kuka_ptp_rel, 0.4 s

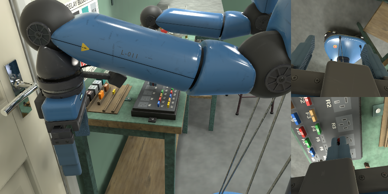R joints 12 -8 105 0 -97 -87, 383 -279 884, 0 0 -100, 97 -26 0, 4. L joints -5 21 87 0 -109 5, 558 172 988, 0 0 -100, 0 -100 0, 94. Torso joints 805. Base. Camera 438 538 1303, -2 -86 -51, -100 5 -4

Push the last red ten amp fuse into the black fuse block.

R: PTP_REL {A1 -1.36, A2 -5.11, A3 3.29, A4 -0.10, A5 2.04, A6 1.37}
R: GRIP(0.0)
